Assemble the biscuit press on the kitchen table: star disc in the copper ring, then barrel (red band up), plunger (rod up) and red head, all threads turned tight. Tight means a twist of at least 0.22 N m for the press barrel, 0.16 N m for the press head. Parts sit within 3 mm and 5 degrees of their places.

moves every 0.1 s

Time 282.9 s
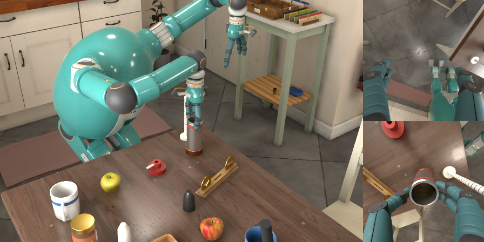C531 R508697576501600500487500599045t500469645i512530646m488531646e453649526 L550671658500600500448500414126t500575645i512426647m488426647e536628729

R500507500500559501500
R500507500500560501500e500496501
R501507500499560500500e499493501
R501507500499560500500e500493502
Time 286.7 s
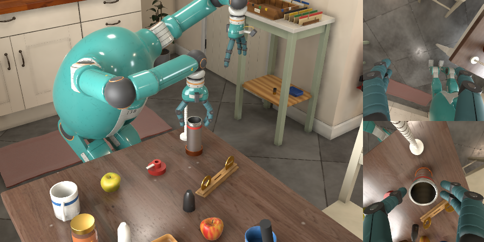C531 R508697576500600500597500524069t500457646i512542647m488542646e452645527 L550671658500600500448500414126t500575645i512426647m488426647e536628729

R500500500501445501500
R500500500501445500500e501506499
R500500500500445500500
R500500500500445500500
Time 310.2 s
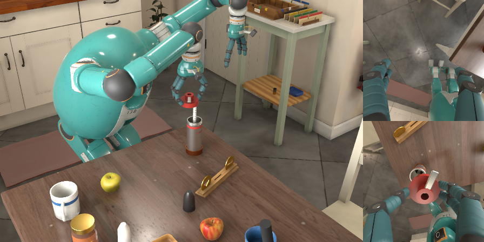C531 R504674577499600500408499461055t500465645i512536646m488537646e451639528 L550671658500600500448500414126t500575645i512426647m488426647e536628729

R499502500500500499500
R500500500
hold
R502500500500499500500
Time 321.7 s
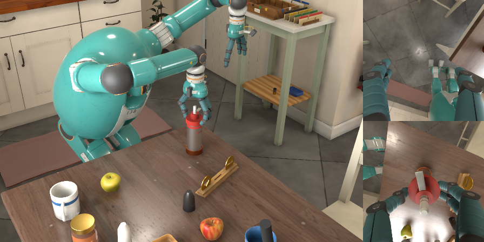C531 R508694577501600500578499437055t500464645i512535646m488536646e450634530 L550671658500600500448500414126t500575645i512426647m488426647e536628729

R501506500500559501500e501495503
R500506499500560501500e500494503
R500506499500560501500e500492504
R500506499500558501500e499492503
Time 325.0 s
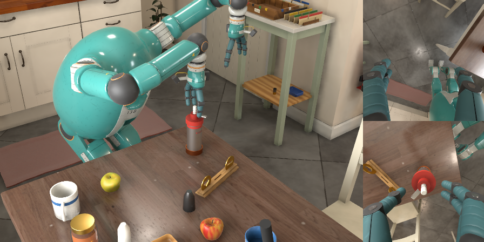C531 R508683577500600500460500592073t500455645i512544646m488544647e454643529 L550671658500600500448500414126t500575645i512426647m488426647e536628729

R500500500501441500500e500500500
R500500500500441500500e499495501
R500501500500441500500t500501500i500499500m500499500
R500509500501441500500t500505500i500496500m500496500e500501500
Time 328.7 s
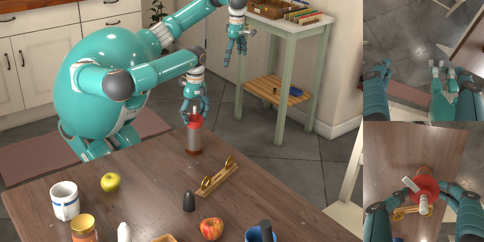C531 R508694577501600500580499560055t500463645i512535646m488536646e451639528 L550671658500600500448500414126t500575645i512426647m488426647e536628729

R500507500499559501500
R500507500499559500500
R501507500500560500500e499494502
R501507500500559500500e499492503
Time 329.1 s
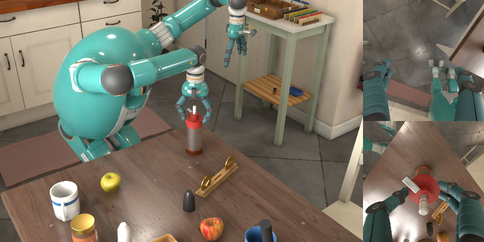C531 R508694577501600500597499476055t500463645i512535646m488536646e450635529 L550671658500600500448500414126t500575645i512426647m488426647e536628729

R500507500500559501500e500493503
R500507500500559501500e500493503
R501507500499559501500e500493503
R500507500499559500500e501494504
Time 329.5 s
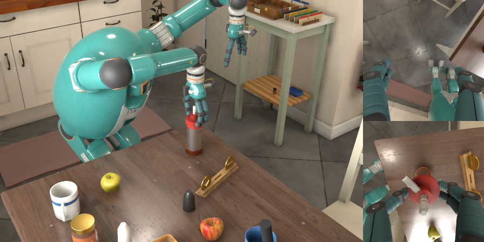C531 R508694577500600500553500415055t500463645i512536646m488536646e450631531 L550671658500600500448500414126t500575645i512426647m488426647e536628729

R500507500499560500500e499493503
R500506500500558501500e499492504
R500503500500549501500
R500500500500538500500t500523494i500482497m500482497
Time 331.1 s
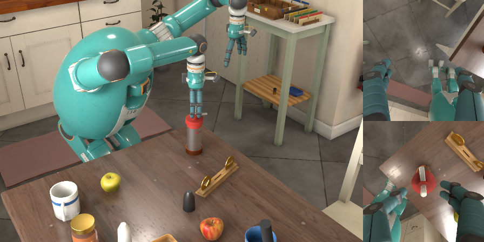C531 R508684577500600500516500401062t500460645i512539646m488539647e448626532 L550671658500600500448500414126t500575645i512426647m488426647e536628729

R500501500500443500500t500512500i500488500m500488500
R500500500500443500500t500503500i500497500m500497500
R500500500501443501500t500512497i500490498m500490498e503509497
R501501500501444501500t500501500i500499500m500498500
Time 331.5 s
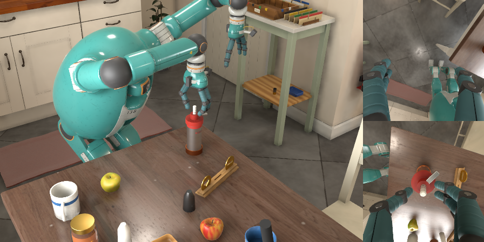C531 R508684577500600500579500439044t500469645i512530646m488530647e449631531 L550671658500600500448500414126t500575645i512426647m488426647e536628729

R500500500500444500500t500511497i500491498m500490498
R500500500501444500500t500498502i500500501m500500501e502507498
R500500500501444500500t500506499i500495499m500495499
R500501500501444500500t500496502i500503501m500503501
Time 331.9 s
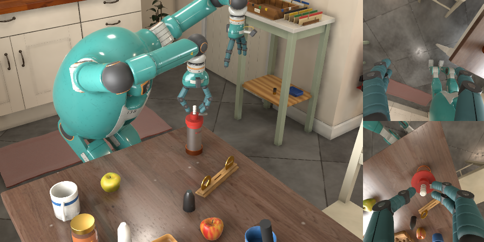C531 R508684577500600500595500530032t500476644i512524646m488524646e451635530 L550671658500600500448500414126t500575645i512426647m488426647e536628729

R500505500500443500500t500497501i500502501e504511498
R500510500500445500500e503510498
R500513500501455500500
R499515501501468501500t500504500i500496500m500497501
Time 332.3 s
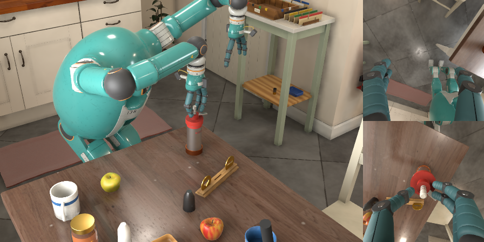C531 R509687577501600500546499589035t500473645i512526647m488524645e452639528 L550671658500600500448500414126t500575645i512426647m488426647e536628729

R498515500500483502500i500495500
Rt500505500i500495500m500500503
Rt500499500i500495500m500501503
Ri500495500
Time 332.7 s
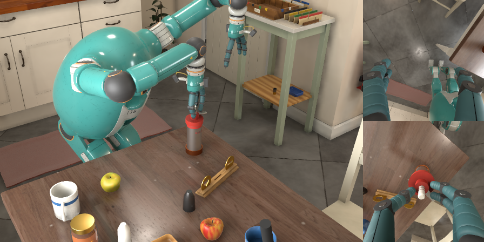C531 R509687578503600501532498595029t500475646i512521647m488521643e452641528 L550671658500600500448500414126t500575645i512426647m488426647e536628729

Ri500495500
Ri500495500
Ri500495500
Ri500495500
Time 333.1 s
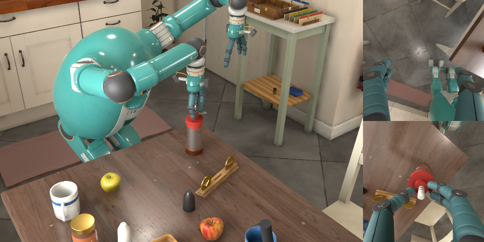C531 R509687578503600501532498595027t500473646i512515647m488520643e452641528 L550671658500600500448500414126t500575645i512426647m488426647e536628729

Ri500499500m500506504
Rt500511497i500492497m500498502
Rt500522492i500484493m500491500
Rt500528488i500479490m500484497
Rt500523490i500483492m500487498
Rt500517494i500485494m500491500
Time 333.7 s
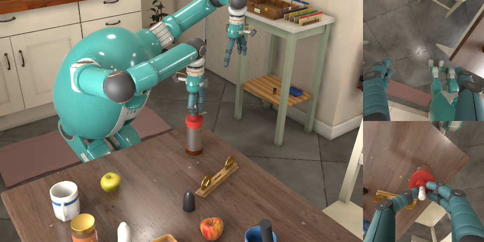C531 R509687578502600501532499595012t500484642i512514646m488512642e452641528 L550671658500600500448500414126t500575645i512426647m488426647e536628729

hold
Ri500484494m500497500
R498511498
R498508498500503502500t500513495i500483494m500496500
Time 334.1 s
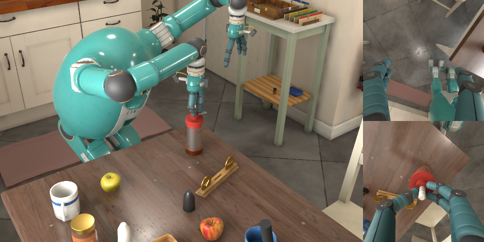C531 R509687578501600500532499595012t500484642i512514646m488512642e452641528 L550671658500600500448500414126t500575645i512426647m488426647e536628729

R499505498500507501500
R499506498499514501500t500516494i500481493m500494499
R498508498499521501500
R498511498500530501500t500517493i500480492m500493498e498497500
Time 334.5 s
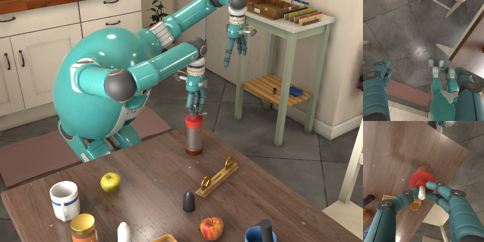C531 R509687578501600500549500587011t500484643i512513646m488512643e452640528 L550671658500600500448500414126t500575645i512426647m488426647e536628729

R499514498500538501500
R498515498500543501500t500518492i500479492m500492498
R498516498500544502500t500519491i500478491m500491497
R498517498500545502500
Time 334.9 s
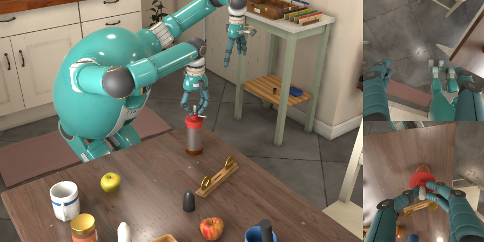C531 R509687577501600500589499545011t500485643i512513646m488512643e451637529 L550671658500600500448500414126t500575645i512426647m488426647e536628729

R498518499500545502500t500520490i500477490m500490496e498499499
R498518499500545501500e498497500
R498518499500545501500e498499499
R498518499500545501500e499499500
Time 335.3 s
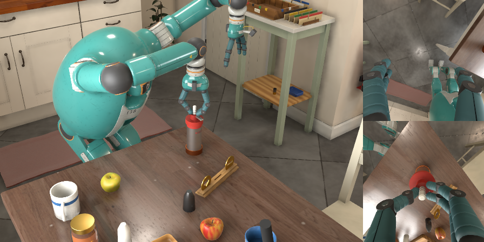C531 R509687577501600499599498488011t500485642i512513646m488512642e450634529 L550671658500600500448500414126t500575645i512426647m488426647e536628729

R498518499500545502500
R498518500500545502500
R498518500500545501500
R499518500500546501500e499498500
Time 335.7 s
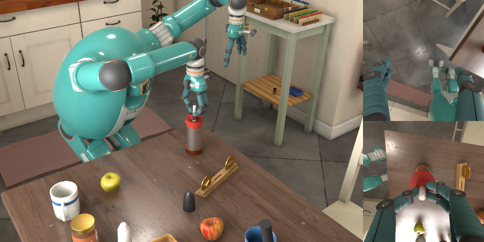C531 R508687577501600500565499424011t500484642i512513646m488512642e449632530 L550671658500600500448500414126t500575645i512426647m488426647e536628729

R499519498500544501500e499497501
R501501499500490500500e502503500
hold
hold
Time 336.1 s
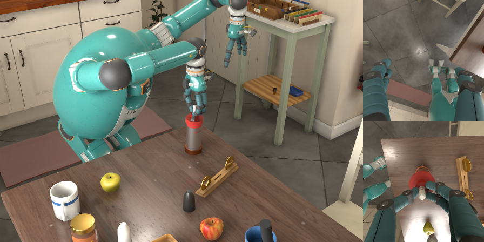C531 R508687577501600500560500420011t500484643i512513646m488511643e449632530 L550671658500600500448500414126t500575645i512426647m488426647e536628729

hold
hold
Rt500522490i500477490m500490497
Rt500521490i500478490
R500501499t500513495i500487494m500497499
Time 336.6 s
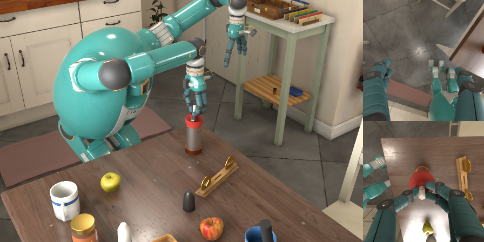C531 R508687577501600500560499420011t500484643i512512646m488511643e449632530 L550671658500600500448500414126t500575645i512426647m488426647e536628729

R501500499t500501500i500501499m500505502
R501498500t500487502i500516500m500517503
R500494500t500491502i500511500m500512503
R500486500t500483502i500517501m500516502
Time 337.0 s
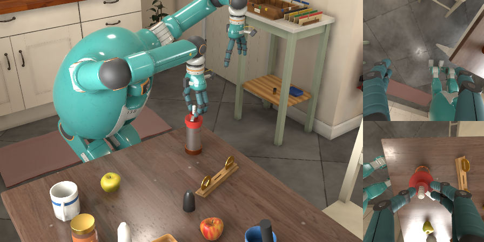C531 R508685577501600500559499420031t500475645i512523646m488523646e449631530 L550671658500600500448500414126t500575645i512426647m488426647e536628729

R500480500t500491501m500509501
R500475500i500507500
R500472500t500499500
R499471500
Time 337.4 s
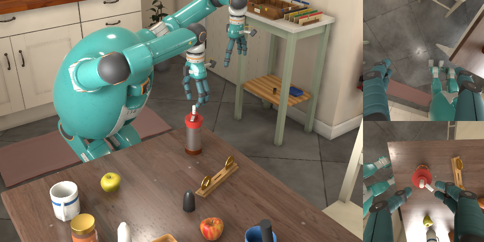C531 R508673577501600500559499419046t500468646i512531646m488530647e448627532 L550671658500600500448500414126t500575645i512426647m488426647e536628729

R496470501e496486506
R484471504e489485503
R474474506t500495500i500505500m500505500e483487499
R474483505t500487500i500513500m500514500
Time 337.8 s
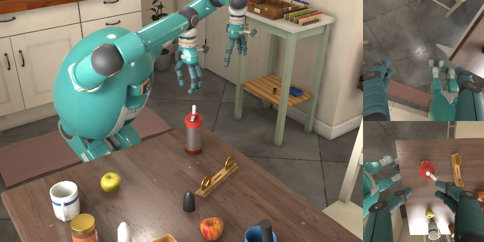C531 R500661579502600500559499420051t500466646i512533646m488533647e443622533 L550671658500600500448500414126t500575645i512426647m488426647e536628729

R480491504t500486500i500513500m500514500
R489497502
hold
Ri500502500
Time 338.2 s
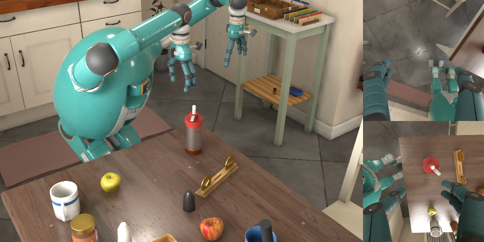C531 R496660579501600500559499419074t500454646i512544646m488545647e440620532 L550671658500600500448500414126t500575645i512426647m488426647e536628729

hold
hold
hold
hold
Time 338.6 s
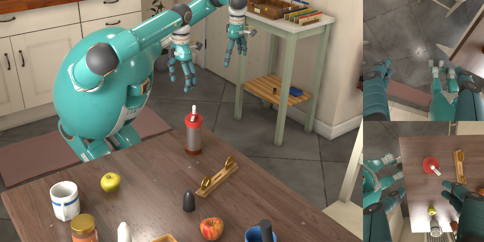C531 R496660579501600500559499419075t500453646i512545646m488545647e440620532 L550671658500600500448500414126t500575645i512426647m488426647e536628729

hold
hold
hold
hold
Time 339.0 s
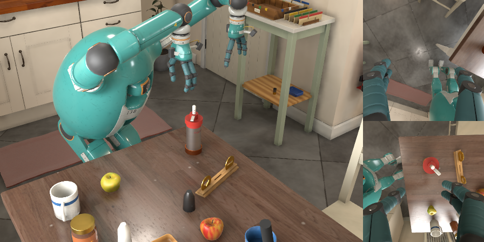C531 R496660579501600500559499419075t500453646i512545646m488545647e440620532 L550671658500600500448500414126t500575645i512426647m488426647e536628729

done
